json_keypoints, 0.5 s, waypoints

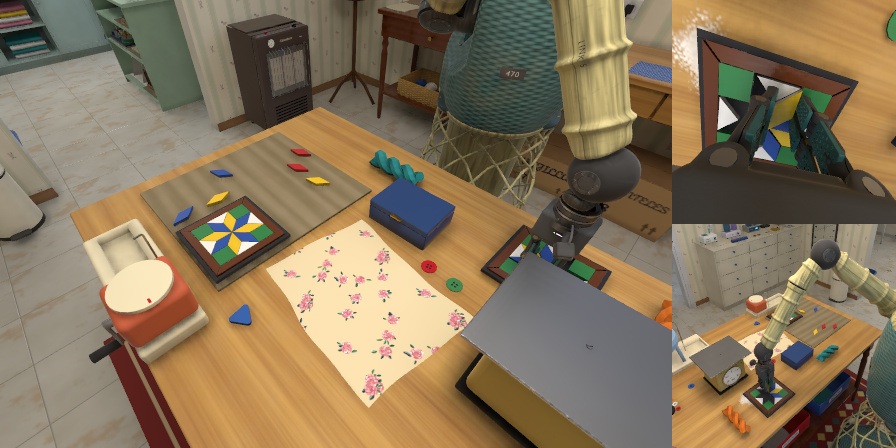R 658 137 41, 0 0 -100, -40 -91 0, 26. Base. Camera 1185 -66 577, -64 -29 -71, -40 92 -1
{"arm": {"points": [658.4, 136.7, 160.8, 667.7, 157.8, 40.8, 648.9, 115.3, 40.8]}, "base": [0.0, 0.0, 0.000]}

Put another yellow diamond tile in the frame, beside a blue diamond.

{"arm": {"points": [657.4, 134.5, 157.2, 665.5, 153.0, 37.2, 649.0, 115.7, 37.3]}, "base": [0.2, 0.0, 0.000]}
